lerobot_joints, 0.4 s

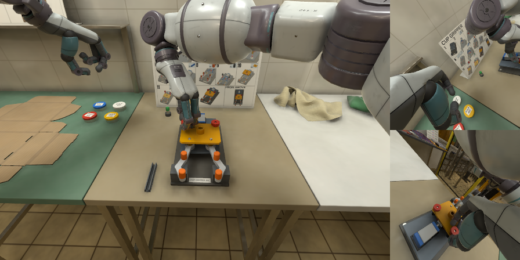R joints 140 9 -102 71 128 -115 -142, 723 43 91, 0 1 -100, -91 -42 0, 24, tips 22 36 154, 34 81 155, 9 80 155. L joints -21 121 66 92 106 -58 1, 823 337 195, 0 0 -100, -87 50 0, 8, tips 24 -38 133, 26 -78 136, 8 -54 93. Torso joints 278. Base. Camera 265 3 392, 80 2 -60, 2 -100 0
{"right_j1.pos": 139.9, "right_j2.pos": 9.1, "right_j3.pos": -102.4, "right_j4.pos": 70.6, "right_j5.pos": 128.5, "right_j6.pos": -115.0, "right_j7.pos": -141.9, "right_grip.pos": 20, "right_thumb_x.pos": 21.6, "right_thumb_y.pos": 36.4, "right_thumb_z.pos": 153.5, "right_index_x.pos": 34.2, "right_index_y.pos": 81.3, "right_index_z.pos": 155.1, "right_middle_x.pos": 8.8, "right_middle_y.pos": 80.0, "right_middle_z.pos": 154.7, "left_j1.pos": -20.9, "left_j2.pos": 120.9, "left_j3.pos": 66.3, "left_j4.pos": 92.3, "left_j5.pos": 106.0, "left_j6.pos": -57.6, "left_j7.pos": 0.6, "left_grip.pos": 6, "left_thumb_x.pos": 23.9, "left_thumb_y.pos": -38.2, "left_thumb_z.pos": 133.2, "left_index_x.pos": 26.1, "left_index_y.pos": -78.1, "left_index_z.pos": 135.6, "left_middle_x.pos": 8.2, "left_middle_y.pos": -54.2, "left_middle_z.pos": 92.9, "t1.pos": 278.4, "forward.pos": 0.0, "left.pos": 0.0, "turn_left.pos": 0.0}

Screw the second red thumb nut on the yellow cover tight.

{"right_j1.pos": 140.1, "right_j2.pos": 8.9, "right_j3.pos": -102.8, "right_j4.pos": 70.6, "right_j5.pos": 128.6, "right_j6.pos": -114.8, "right_j7.pos": -141.7, "right_grip.pos": 3, "right_thumb_x.pos": 21.5, "right_thumb_y.pos": 37.9, "right_thumb_z.pos": 152.7, "right_index_x.pos": 33.9, "right_index_y.pos": 73.0, "right_index_z.pos": 155.0, "right_middle_x.pos": 8.8, "right_middle_y.pos": 78.1, "right_middle_z.pos": 154.8, "left_j1.pos": -21.0, "left_j2.pos": 120.9, "left_j3.pos": 66.3, "left_j4.pos": 92.3, "left_j5.pos": 105.9, "left_j6.pos": -57.5, "left_j7.pos": 0.6, "left_grip.pos": 6, "left_thumb_x.pos": 23.8, "left_thumb_y.pos": -38.1, "left_thumb_z.pos": 133.5, "left_index_x.pos": 26.1, "left_index_y.pos": -78.3, "left_index_z.pos": 135.5, "left_middle_x.pos": 8.2, "left_middle_y.pos": -54.3, "left_middle_z.pos": 93.1, "t1.pos": 279.2, "forward.pos": 0.1, "left.pos": -0.1, "turn_left.pos": 0.0}
